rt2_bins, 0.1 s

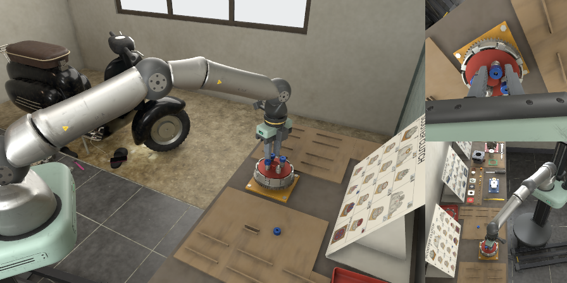R 751 41 882, 0 0 -100, 97 26 0, 28. Base. Camera 289 -691 1506, 28 78 -56, 94 -35 -3

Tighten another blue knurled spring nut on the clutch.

0 128 128 128 128 126 173 191 128 128 128
